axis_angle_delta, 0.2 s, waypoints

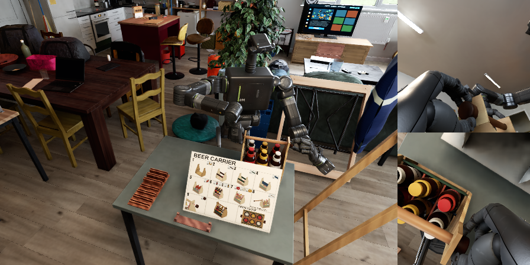R 391 -96 236, -68 42 -60, 58 -18 -79, 14, tips 15 26 124, 17 66 125, 6 45 63, -10 42 56, -22 42 51. L 463 159 232, -31 -95 1, -17 4 -98, 23, tips 16 -28 124, 26 -66 125, 6 -67 125, -10 -43 56, -22 -42 51. Base. Camera 1396 -380 993, -81 4 -59, 4 100 1

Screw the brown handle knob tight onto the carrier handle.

right position: 0.0 0.0 0.0; rotation: -0.78 -0.25 -0.57 0.2; gripper: 0.0; thumb: 0.4 2.7 -0.9; index: 0.2 -2.5 -0.9; middle: 0.0 0.0 0.0; ring: 0.0 0.0 0.0; little: 0.0 0.0 0.0
left position: 0.0 0.0 0.0; rotation: 0.33 0.94 0.00 1.2; gripper: 0.8; thumb: 0.3 -3.3 -1.3; index: -0.3 1.7 -0.6; middle: -0.1 1.7 -0.8; ring: 0.0 0.0 0.0; little: 0.0 0.0 0.0
base: 0.0 0.0 0.0
